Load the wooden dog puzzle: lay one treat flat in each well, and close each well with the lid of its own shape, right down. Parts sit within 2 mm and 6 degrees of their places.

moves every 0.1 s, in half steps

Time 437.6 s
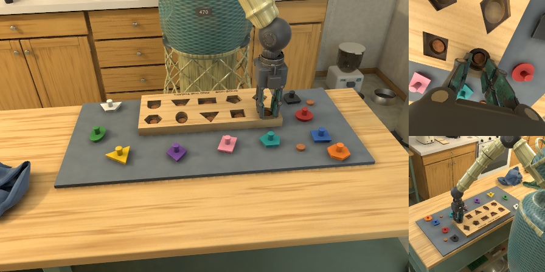C537 R542644474500600500600500508031e477495516

hold
R505478490
R511460472
R526462442
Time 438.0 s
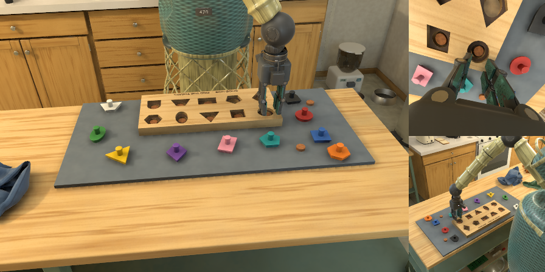C537 R544639470500600500600500508031e476494516

R541476413500500500505
R549492398e513560460
R549504396e520572455
R548512397e515588447
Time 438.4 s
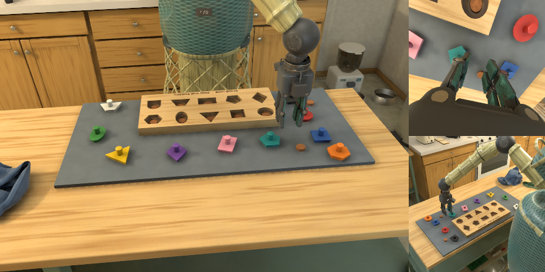C537 R554637448500600501600500508036e478505508

R545516401e510594447
R537518417e516582460
R528516439e521560476
R516508469
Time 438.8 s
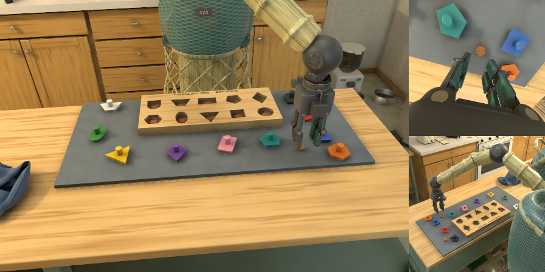C537 R561641432500600501600500508036e481523500

hold
hold
hold
R499530514e486518488
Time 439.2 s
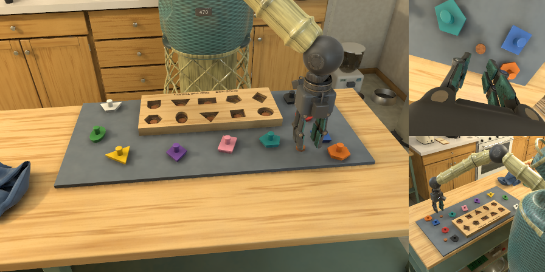C537 R561641432500600500600500508036e482523499

R498556527e484530481
R497554523e496526486
R500530512e501512495
R501512506
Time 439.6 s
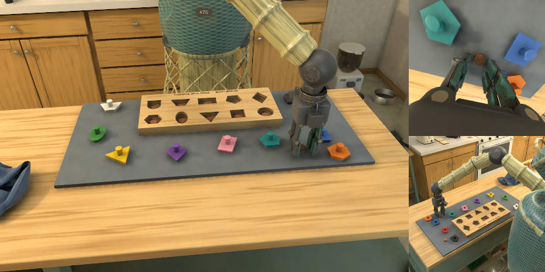C537 R561650436500600500600500508036e480528497

hold
hold
R500500500500500500483
hold
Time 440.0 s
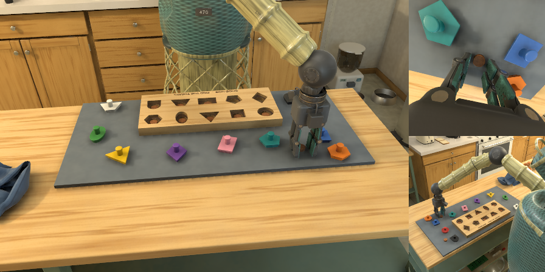C537 R561651436500600500600500508028e480528497

hold
hold
hold
hold
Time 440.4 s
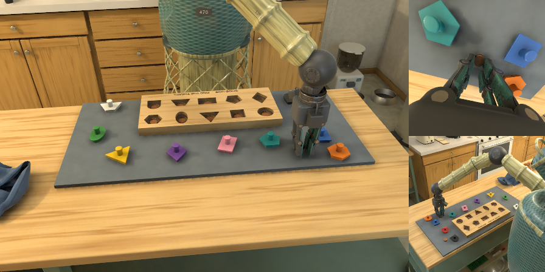C537 R561651436500600500600500508020e480528497

R498484508
R493466520500498500500
R484450547500496500500
R474446576500494500500
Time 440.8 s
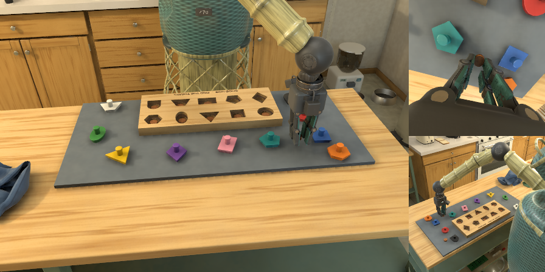C537 R559643443500600500600500510020e478521499

R468454594500492500500e464416533
R465466600501492502500e464426533
R464478603503492501500
R463486606503492501500
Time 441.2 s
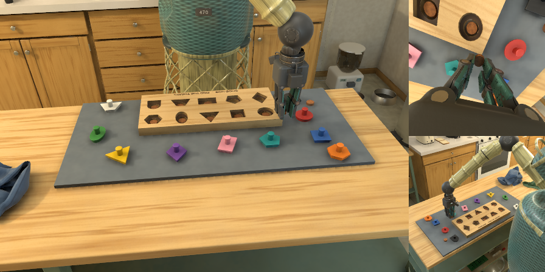C537 R551637465500600499599500516020e471503507

R463490606501492502500
R465496605501494502500e487448536
R465508605503494501500
R465520598503492501500
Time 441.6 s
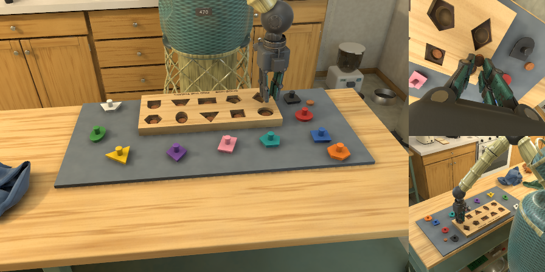C537 R544638487500600500598500521020e469491516

R475528571
R488528542502496499500
R496520516
hold
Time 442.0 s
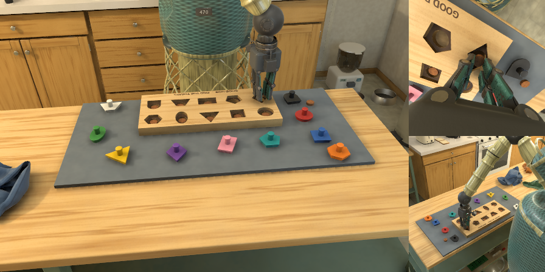C537 R541642495500600500597500523020e472489519

hold
hold
R500508500
R500514500
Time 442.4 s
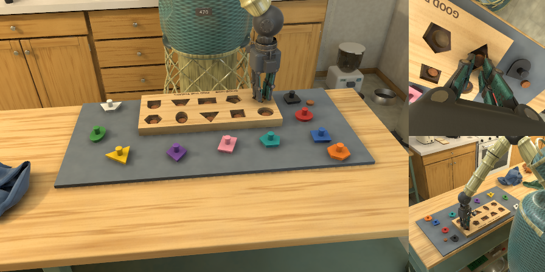C537 R541643495500600500597500523020e472490518

R500510500
R500502500498500501511
hold
R501500502
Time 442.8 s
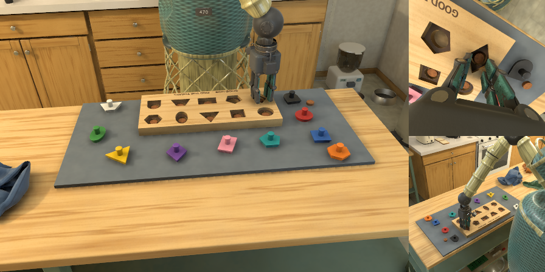C537 R541644495500600500597500523031e473490518

hold
hold
hold
R512478500500498500500e485498498
R531460498500492500500e483496499
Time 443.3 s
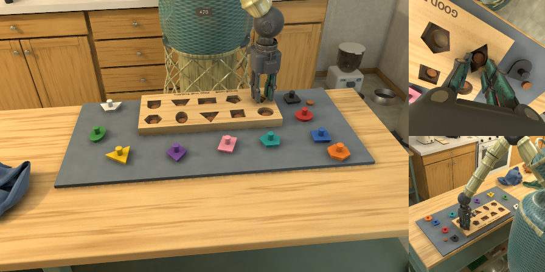C537 R542643495500600500597500524031e472490518

R564462494500482500500
R596476493500472500505
R614492492500468500500
R614504492500468500500e556554476
